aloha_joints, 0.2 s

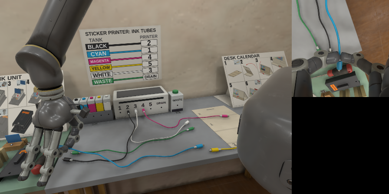R joints -6 52 25 96 -43 44 -82, 593 236 88, 2 1 -100, -48 88 0, 0, tips 0 -13 158, 30 114 166, 0 9 160, -30 115 165. Torso joints 833. Base. Camera 122 332 405, 67 -64 -36, -71 -71 -6
[-0.096, 0.905, 0.428, 1.680, -0.758, 0.760, -1.439, 0.00, 0.000, -0.013, 0.158, 0.030, 0.114, 0.166, 0.000, 0.009, 0.160, -0.030, 0.115, 0.165, 0.833, 0.000, 0.000, 0.000]

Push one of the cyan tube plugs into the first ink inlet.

[-0.090, 0.856, 0.356, 1.724, -0.712, 0.713, -1.237, 0.00, 0.000, -0.010, 0.157, 0.030, 0.120, 0.161, 0.000, 0.004, 0.157, -0.030, 0.120, 0.161, 0.833, 0.000, 0.000, 0.000]
